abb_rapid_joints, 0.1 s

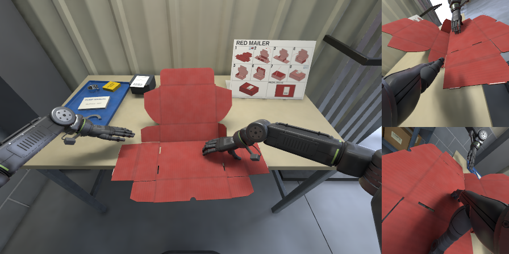R joints 65 49 -87 98 96 -44 -44, 479 -123 777, 3 1 -100, 16 99 2, 81, tips 13 -32 89, 17 110 90, 4 112 90, -10 111 88, -26 105 70. L joints 45 58 -50 77 107 -69 -54, 509 316 809, -16 -13 -98, -50 86 -4, 25, tips 47 -87 62, 23 -122 80, 3 -128 87, -15 -122 81, -33 -105 70. Torso joints 666. Base. Head 0 47. Camera 129 1 1336, 68 0 -73, 0 -100 0
T_ROB_R: MoveAbsJ [64.7,48.9,-87.4,97.6,95.8,-44.4,-43.6], vmax, fine, tool0;
T_ROB_R: g_MoveTo 80.6;
T_ROB_R: Set_thumb [13.2,-31.6,88.9];
T_ROB_R: Set_index [17.4,110.3,89.9];
T_ROB_R: Set_middle [4.0,111.6,90.1];
T_ROB_R: Set_ring [-10.3,111.2,87.5];
T_ROB_R: Set_little [-25.9,105.3,69.6];
T_ROB_L: MoveAbsJ [45.1,58.2,-50.0,76.8,107.2,-68.8,-53.7], vmax, fine, tool0;
T_ROB_L: g_MoveTo 25.1;
T_ROB_L: Set_thumb [46.7,-87.1,62.2];
T_ROB_L: Set_index [22.6,-121.9,80.0];
T_ROB_L: Set_middle [3.3,-127.7,86.9];
T_ROB_L: Set_ring [-14.7,-121.6,81.4];
T_ROB_L: Set_little [-33.5,-104.8,69.9];
Set_torso [666.0];
Set_base [0.0,0.0,0.0];
Set_head [0.1,47.1];

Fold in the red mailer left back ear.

T_ROB_R: MoveAbsJ [64.5,48.1,-88.0,96.6,95.2,-44.6,-43.1], vmax, fine, tool0;
T_ROB_R: Set_thumb [13.3,-30.6,90.3];
T_ROB_R: Set_index [17.1,109.7,90.0];
T_ROB_R: Set_middle [1.9,105.6,95.2];
T_ROB_R: Set_ring [-10.2,111.1,87.6];
T_ROB_R: Set_little [-26.0,105.3,69.6];
T_ROB_L: MoveAbsJ [55.7,44.1,-55.4,49.9,109.7,-75.5,-73.8], vmax, fine, tool0;
T_ROB_L: g_MoveTo 25.4;
T_ROB_L: Set_thumb [47.1,-86.7,62.7];
T_ROB_L: Set_index [22.6,-122.1,80.0];
T_ROB_L: Set_middle [3.2,-128.3,86.1];
T_ROB_L: Set_ring [-14.7,-121.5,81.5];
T_ROB_L: Set_little [-33.6,-104.6,70.3];
Set_base [0.0,0.1,0.0];
Set_head [0.0,47.1];
